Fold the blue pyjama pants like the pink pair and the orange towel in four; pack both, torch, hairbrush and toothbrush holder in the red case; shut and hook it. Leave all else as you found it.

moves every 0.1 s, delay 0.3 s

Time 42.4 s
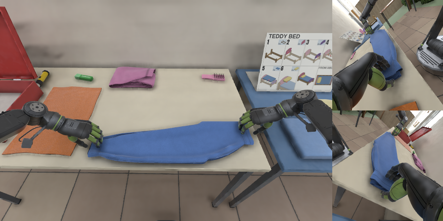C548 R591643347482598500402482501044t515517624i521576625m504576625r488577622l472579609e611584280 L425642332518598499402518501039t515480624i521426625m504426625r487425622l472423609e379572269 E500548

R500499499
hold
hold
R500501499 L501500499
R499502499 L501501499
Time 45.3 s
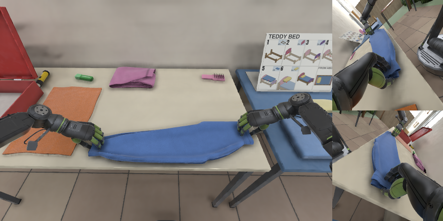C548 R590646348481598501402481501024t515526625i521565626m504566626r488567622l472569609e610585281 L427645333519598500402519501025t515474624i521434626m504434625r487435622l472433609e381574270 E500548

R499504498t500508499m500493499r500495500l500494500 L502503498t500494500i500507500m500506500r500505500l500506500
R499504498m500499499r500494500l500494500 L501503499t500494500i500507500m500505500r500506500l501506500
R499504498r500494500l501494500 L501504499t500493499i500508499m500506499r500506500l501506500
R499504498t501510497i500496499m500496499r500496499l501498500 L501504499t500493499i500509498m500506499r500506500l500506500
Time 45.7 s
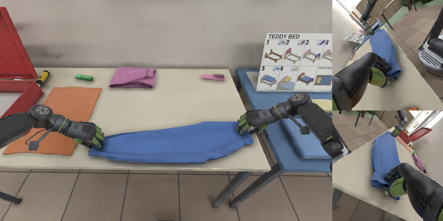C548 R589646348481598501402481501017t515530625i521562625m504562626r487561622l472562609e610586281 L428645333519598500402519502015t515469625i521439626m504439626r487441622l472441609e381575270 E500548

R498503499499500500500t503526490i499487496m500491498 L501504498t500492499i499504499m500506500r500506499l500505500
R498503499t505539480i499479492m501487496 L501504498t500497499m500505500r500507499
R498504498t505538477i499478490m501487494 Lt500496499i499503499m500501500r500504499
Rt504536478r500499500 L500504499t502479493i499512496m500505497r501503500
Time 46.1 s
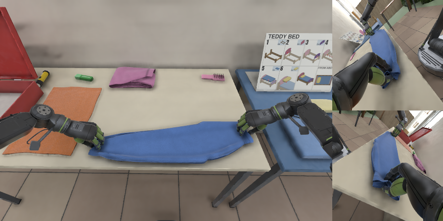C548 R588646348481598501402481501012t515534624i521561625m504561625r487557622l473556609e610586281 L429645333519598500402519502006t515466625i522445626m504444625r487447622l472449610e381575271 E500548

R500503499l500499500 L500503499t505464483i499520491m500509495
Ri503477491r500499500 Lt507455474i498526487m501512494
Rm501488495 Lm501512494
Rr500499500 Li500527487
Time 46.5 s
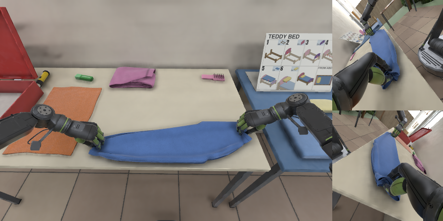C548 R587646348480598501402480501003t515541622i517560624m504558624r487555621l473557609e610586281 L430645333519598500402519502003t515464625i521446626m504446625r487451622l472451609e381575271 E500548

R501503499t506536478i504477490r500498500l500499500 L499504498
Rm501488495
Ri503476490
Lr500501499
Rm501487495
L500499499
L502496499500500502500r500501500
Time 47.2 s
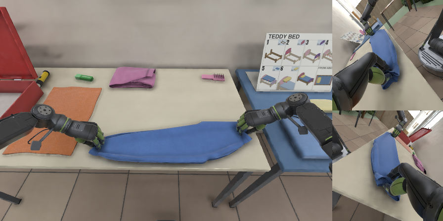C548 R587646348480598501402480501003t516541623i519560625m504558624r487554622l473555609e610586281 L430645333519598500402519502000t515462624i521446626m503447625r488452622l472451609e381575271 E500548

Rt505537478l500499500 L503493498500500505500
L507486497499499507500t507457474
L511479498499499509500
Ri500476489r500498500 L515477499500500510500
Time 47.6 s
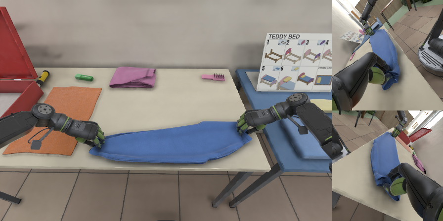C548 R587646348480598501402480501003t517541623i519560625m504557625r487554622l473555609e610586281 L431644333517598500402517501000t515462624i521446626m503447625r488452622l472451609e381574270 E500548

L517478500500500510500
L519479499500500510500
L520480499500500510500
L522482499500500510500
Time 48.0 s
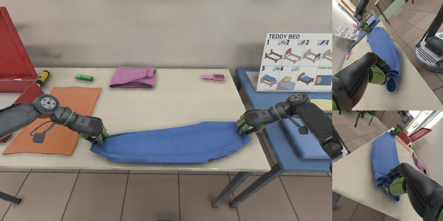C548 R587646348480598501402480501002t517541623i520560625m504557625r487553622l473554609e610586280 L434637332506600500400506501000t515461624i521446626m503447625r488453622l472451609e380570271 E500548

L523484499500500510500e509491517
L524486499500500510500e511491519
L524488499500500509500e513493520
L525490499500500509500
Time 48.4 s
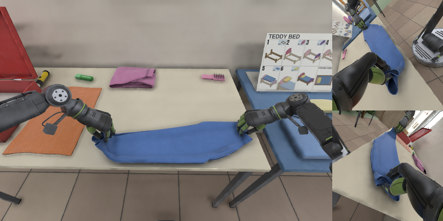C548 R587646348480598501402480501002t518541623i522560625m504557625r487553622l473554609e610586280 L442629332491600499400491500000t515461624i521446626m503447625r488453622l472451609e382566275 E500548

L525491500501500509500
L524493500501501508500
L521494499500500507500
L516496499500500505500
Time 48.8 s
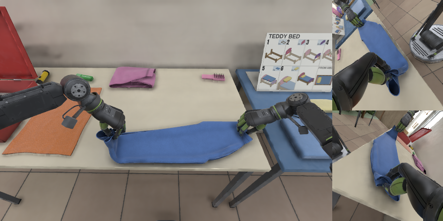C548 R587646348480598501402480501002t518541623i522560625m504557625r487553622l473554609e610586280 L453624332475597499403475500000t514461624i521446626m503447625r488453622l472451609e387562284 E500548

L511498499500500504500
L505499499
hold
hold
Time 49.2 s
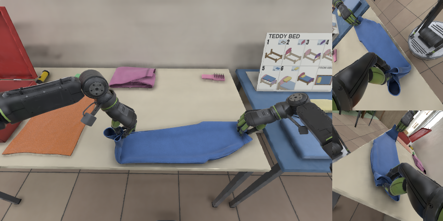C548 R587646348480598501402480501002t518541623i522560625m504557625r487553622l473554609e610586280 L460622332467594500406467501000t514461624i521446626m503447625r488453622l472451609e394561291 E500548

hold
L505500499500500501500
L511500500501500503500
L517501500501501506500
L521502500500501507500
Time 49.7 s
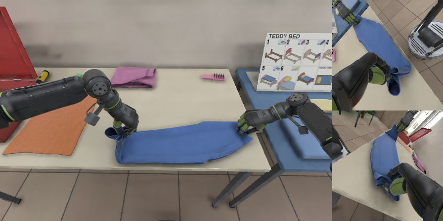C548 R587646348480598501402480501002t518541623i522560625m504557625r487553622l473554609e610586280 L462622332465594499406465501000t514461624i521446626m503447625r488453622l472451609e395561293 E500548

L522503500500500507500
L521504499501500507500e525497516
L521505499501501507500e527496516
L521505500501501507500
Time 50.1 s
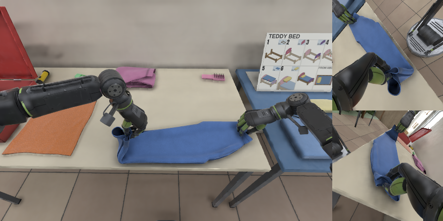C548 R587646348480598501402480501002t518541623i522560625m504557625r487553622l473554609e610586280 L469623333458591500409458501000t514461624i521446626m503447625r488453622l472451609e402561298 E500548

L520506500501500507500
L520506499501500508500
L519508499500500508500
L519509499500500507500
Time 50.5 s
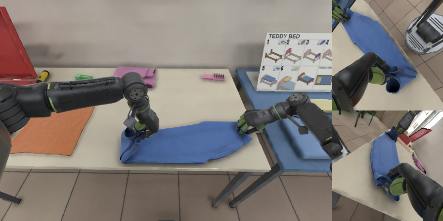C548 R587646348480598501402480501002t518541623i522560625m504557625r487553622l473554609e610586280 L478625333448585501415448501000t514461624i521447626m503447625r488453622l472451609e413560305 E500548

L518510499501500507500
L518511499501501508500
L518512499500501508500
L517512499500500507500
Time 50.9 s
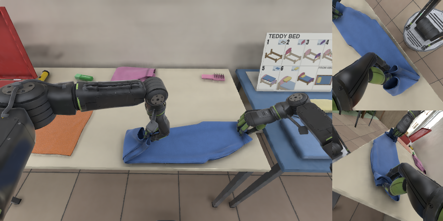C548 R587646348480598501402480501002t518541623i522560625m504557625r487553622l473554609e610586280 L486629333439579501421439501000t514461624i521447626m503447625r488453622l472451609e426562309 E500548

L515512499501500506500
L513511500501500506500
L510508500500500504500
L506505499500500503500
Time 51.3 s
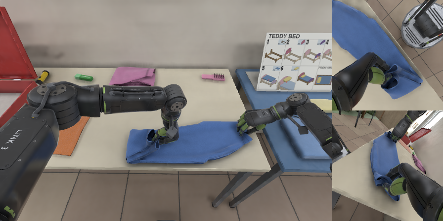C548 R587646348480598501402480501002t518541623i522560625m504557625r487553622l473554609e610586280 L493634333430571501429430501000t514461624i521447626m503447624r488453622l472451609e440564311 E500548

L502502499
hold
hold
hold
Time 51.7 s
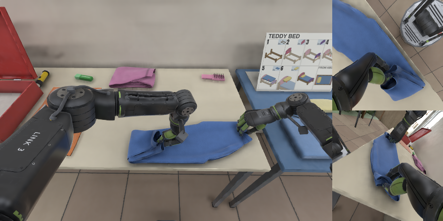C548 R587646348480598501402480501002t518541623i522560625m504557625r487553622l473554609e610586280 L497637333426567501433426501000t514461624i521447626m503447624r488453622l472451609e448566311 E500548

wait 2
Lt506464480i498521490m501508496r500498500l499498500
Lt503484493i499506496m501498499r500492500l499493500
Lt501505499i500491499m501489500r500488500l499487500
Lt501511500i500487500m501488501r500485500l500485500
Lt501513501i500489499m500490501r500488500l501490500
Lm500495501r500493500l501494500
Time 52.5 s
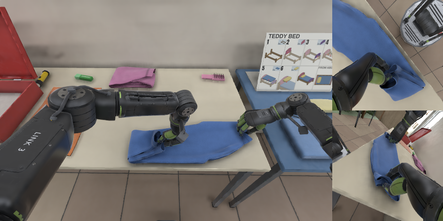C548 R587646348480598501402480501002t518541623i522560625m504557625r487553622l473554609e610586280 L497637333426567501433426501001t514461624i521445626m504445625r488448622l472446609e449567311 E500548

Lt500503501i500499500m500499500
Lt500499500i500502501m500501500l500498500
hold
hold
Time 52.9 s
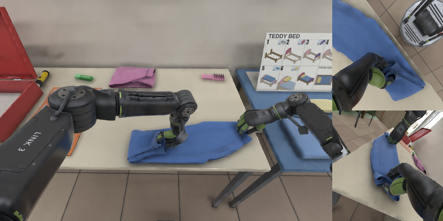C548 R587646348480598501402480501002t518541623i522560625m504557625r487553622l473554609e610586280 L497637333426567501433426501025t515473624i521433625m504433626r488434622l472433609e449567311 E500548

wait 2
L501499499
L504499499
L508499499
L510498499
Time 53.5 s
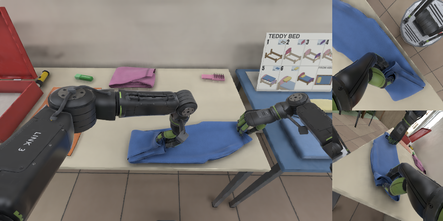C548 R587646348480598501402480501002t518541623i522560625m504557625r487553622l473554609e610586280 L497637333426567501433426501022t515472624i521435626m504434626r488434622l472432609e449567311 E500548

L511497499
L511497499
L511496499
L511495499e510506497
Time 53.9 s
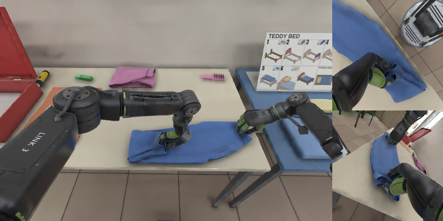C548 R587646348480598501402480501002t518541623i522560625m504557625r487553622l473554609e610586280 L500637333426567501433426501022t515472624i521435626m504434626r488434622l472432609e452567311 E500548

L510494500e510507497
Rm500487494 L508495499e509505498
L506495499e507504498
L504496500e505505498
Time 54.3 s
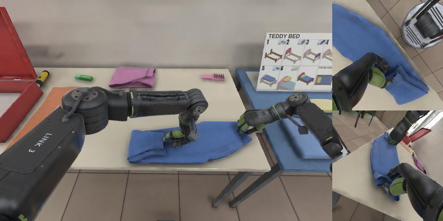C548 R587646348480598501402480501002t518541623i522560625m504557625r487553622l473554609e610586280 L505636333426567501433426501022t515472624i521435626m504434625r488434622l472432609e456568310 E500548

Rt503537477 L502497500e504503499
Ri497475489 Le501503499
hold
L499499499
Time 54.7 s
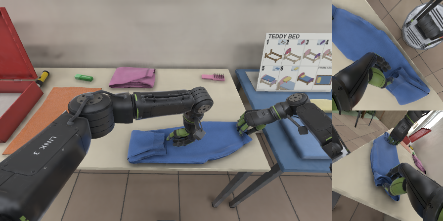C548 R587646348480598501402480501002t518541623i522560625m503556625r487552622l473554609e610586280 L508634333426567501433426501022t515472624i521435626m504434625r488434622l472432609e459570309 E500548

Rt503538477
Rl500499500
hold
Rr500499500
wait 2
L497491499500499497500
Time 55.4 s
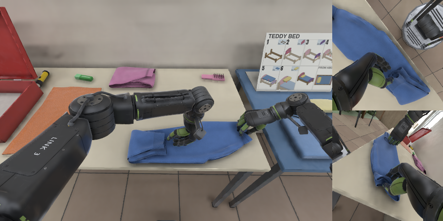C548 R587646348480598501402480501001t518541623i522560625m502556625r487552622l473553609e610586280 L508634333426567501433426501022t515472624i521435626m504434625r488434622l472432609e459570309 E500548

L494481499500497493500
L488472500500496489500
L484469500500494487500
L480472499501493486500
L476478499501492487500
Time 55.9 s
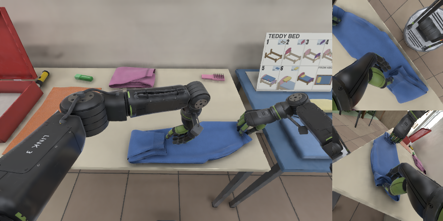C548 R587646348480598501402480501001t518541623i522560625m502556625r487552622l473553609e609586280 L507629332431572500428431499022t515472624i521435626m504434625r488434622l472432609e455569310 E500548

L469482499502491488500e450495493
L462484498502490488500
L456486498502490488500
L452489498502490489500
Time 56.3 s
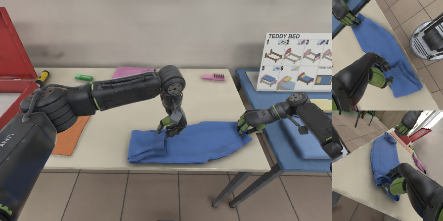C548 R587646348480598501402480501001t518541623i522560625m502556625r487552622l473553609e610586280 L498618332447585495416447490022t515472624i521435626m504434625r488434622l472432609e436567310 E500548

L449490499503489489500
L448492499503489489500
L448494499502490489500
L449496500502490489500
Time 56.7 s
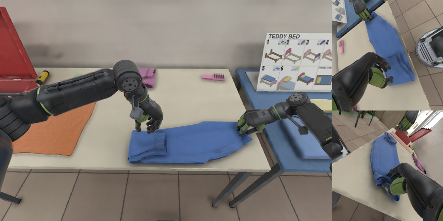C548 R587646348480598501402480501001t518541623i522560625m502556625r487552622l473553609e610586280 L483614332462592492411461476022t515472624i521435626m504434625r488434622l472432609e411566302 E500548

L452498500504490490500
L454499499505489492500
L455500499505489492500
L455500500505489492500
